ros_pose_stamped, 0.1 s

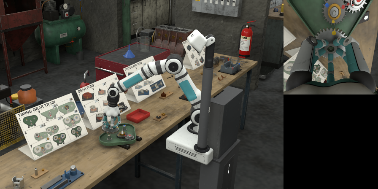R 551 276 125, 10 6 -99, -21 98 4, 31, tips 0 -24 146, 23 -8 145, 14 19 145, -13 18 145, -22 -8 145. Base. Camera -813 1761 1247, 55 -73 -41, -80 -60 0
pose: {position: {x: 0.5510, y: 0.2759, z: 0.1247}, orientation: {x: -0.102, y: 0.993, z: 0.026, w: 0.055}}
gripper: {position: 0.0310}
thumb: {thumb_x: 0.0000, thumb_y: -0.0242, thumb_z: 0.1456}
index: {index_x: 0.0233, index_y: -0.0080, index_z: 0.1453}
middle: {middle_x: 0.0142, middle_y: 0.0188, middle_z: 0.1449}
ring: {ring_x: -0.0135, ring_y: 0.0182, ring_z: 0.1448}
little: {little_x: -0.0219, little_y: -0.0078, little_z: 0.1449}
base: {forward: 0.0000, left: 0.0000, turn_left: 0.000}

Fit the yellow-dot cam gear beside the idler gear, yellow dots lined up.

pose: {position: {x: 0.5563, y: 0.2816, z: 0.1112}, orientation: {x: -0.137, y: 0.990, z: 0.008, w: 0.014}}
gripper: {position: 0.0160}
thumb: {thumb_x: 0.0010, thumb_y: -0.0012, thumb_z: 0.1316}
index: {index_x: -0.0076, index_y: 0.0002, index_z: 0.1243}
middle: {middle_x: -0.0018, middle_y: -0.0052, middle_z: 0.1269}
ring: {ring_x: 0.0028, ring_y: -0.0037, ring_z: 0.1278}
little: {little_x: 0.0060, little_y: -0.0010, little_z: 0.1259}
base: {forward: -0.0001, left: 0.0002, turn_left: 0.000}
